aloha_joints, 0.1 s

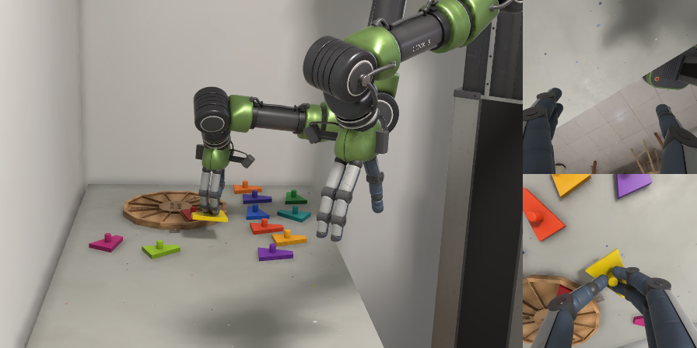R joints 43 -1 98 -36 -110 -71, 308 -510 82, 6 -3 -100, 94 35 5, 3, tips 0 -10 145, 12 11 146, -12 9 146. L joints -16 75 2 11 -115 17, 683 29 276, 0 0 -100, -100 0 0, 126, tips 0 75 145, 12 -74 147, -12 -74 147. Torso joints 756. Base. Camera 1763 577 680, -80 -53 -28, -56 83 3
[-0.278, 1.302, 0.043, 0.196, -2.014, 0.301, 1.00, 0.000, 0.075, 0.145, 0.012, -0.074, 0.147, -0.012, -0.074, 0.147, 0.750, -0.014, 1.717, -0.632, -1.915, -1.240, 0.02, 0.000, -0.010, 0.145, 0.012, 0.011, 0.146, -0.012, 0.009, 0.146, 0.756, 0.000, 0.000, 0.000]

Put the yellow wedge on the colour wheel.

[-0.278, 1.305, 0.036, 0.196, -2.010, 0.300, 1.00, 0.000, 0.075, 0.145, 0.012, -0.074, 0.147, -0.012, -0.074, 0.147, 0.883, 0.002, 1.737, -0.480, -1.955, -0.931, 0.00, 0.000, -0.006, 0.143, 0.012, 0.007, 0.145, -0.012, 0.006, 0.145, 0.756, 0.000, 0.000, 0.000]
